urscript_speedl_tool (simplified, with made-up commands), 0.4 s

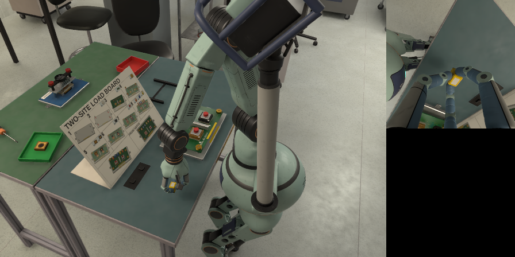R -56 917 676, 0 100 0, -96 0 29, 17, tips 0 -5 145, 18 9 146, -22 11 146. Base. Camera 987, 0 68 73, 100 -1 0

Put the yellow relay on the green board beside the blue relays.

speedl(in_tool([-0.160, 0.071, -0.114, -0.02, 0.04, -0.58]), a=5)
rq_move(251)
set_thumb([0.000, 0.000, 0.000])
set_index([0.000, 0.000, 0.000])
set_middle([0.000, 0.000, 0.000])
set_base([0.000, 0.000, 0.000])
